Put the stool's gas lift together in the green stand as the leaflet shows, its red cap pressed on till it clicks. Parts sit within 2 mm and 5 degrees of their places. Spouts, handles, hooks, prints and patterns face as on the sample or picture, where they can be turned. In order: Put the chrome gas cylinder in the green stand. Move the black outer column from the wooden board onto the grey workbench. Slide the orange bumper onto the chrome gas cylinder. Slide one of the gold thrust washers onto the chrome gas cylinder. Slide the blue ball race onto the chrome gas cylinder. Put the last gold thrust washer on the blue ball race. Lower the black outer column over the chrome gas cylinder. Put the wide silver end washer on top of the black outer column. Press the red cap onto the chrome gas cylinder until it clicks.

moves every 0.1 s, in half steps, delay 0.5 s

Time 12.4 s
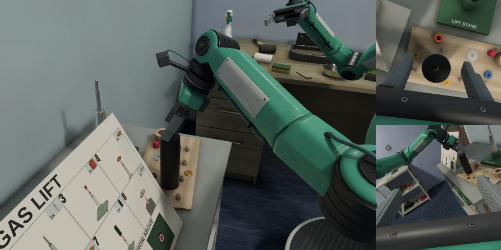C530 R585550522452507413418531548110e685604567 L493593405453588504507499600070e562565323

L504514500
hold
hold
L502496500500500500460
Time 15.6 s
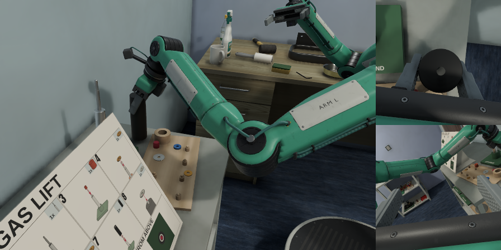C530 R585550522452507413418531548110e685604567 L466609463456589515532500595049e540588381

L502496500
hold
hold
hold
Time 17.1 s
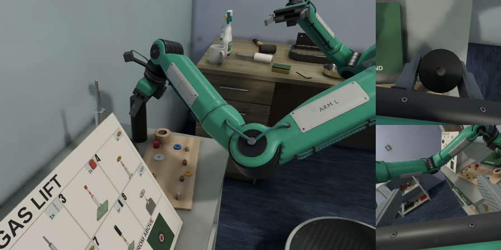C530 R585550522452507413418531548110e685604567 L466610463456589515532500595060e541589381

L560494478
L576492467
L574502447500496500500
L559514426500490500465
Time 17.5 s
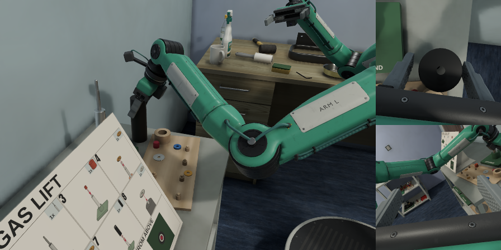C530 R585550522452507413418531548110e685604567 L467610463456589515532500595070e541590381

L533524410500486500500
L507528402500484500500
L487532398500484500500e533488426
L475530400500484502500
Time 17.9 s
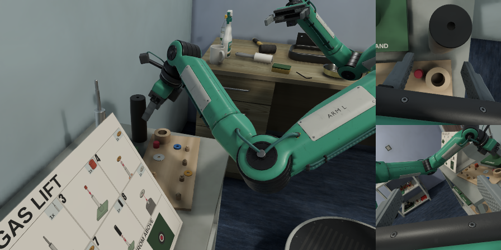C530 R585550522452507413418531548110e685604567 L480610457456588515532500595070e544591372

L469530404500484502500
L467528406500484502500
L473526416500488500500
L483522430500490500500
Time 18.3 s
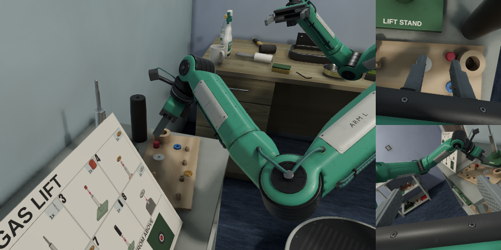C530 R585550522452507413418531548110e685604567 L485615438454588510522500598035e551590354

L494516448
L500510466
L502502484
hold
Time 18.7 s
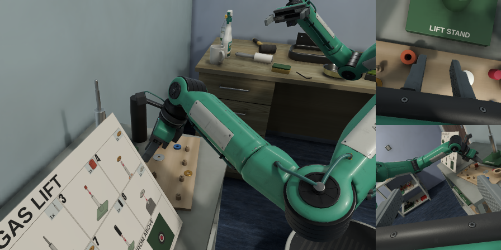C530 R585550522452507413418531548110e685604567 L478622417452588505510500599035e557585340

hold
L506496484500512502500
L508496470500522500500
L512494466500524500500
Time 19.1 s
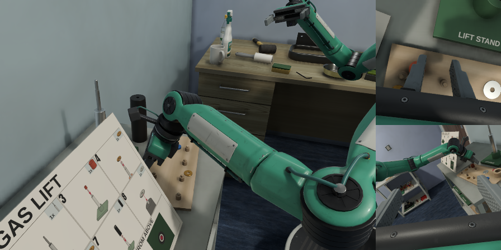C530 R585550522452507413418531548110e685604567 L476626407452588504507499600035e560581333

L512498472500520500500
L508500484
hold
L502496500
